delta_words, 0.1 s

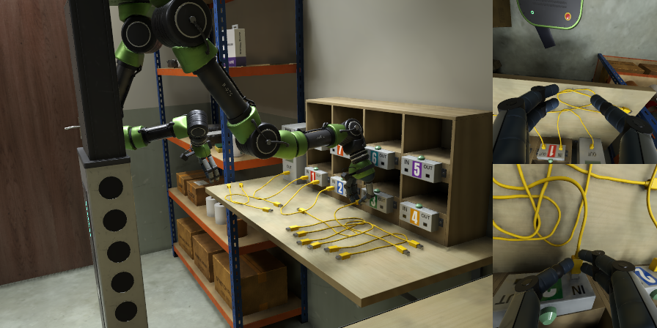R 355 476 1394, -2 97 25, -59 -21 78, 7, tips 0 -10 143, 12 14 146, -12 15 147. L -155 425 1596, 25 96 11, -42 0 91, 46, tips 0 32 145, 12 -32 146, -12 -31 146. Base. Camera 1402, -1 23 97, 100 5 0

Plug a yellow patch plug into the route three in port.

R right 3 away 2 tipaway 0 close 7t500526485i500478490m500474487 L right 0 open 1t500501500m500500500 B500500500
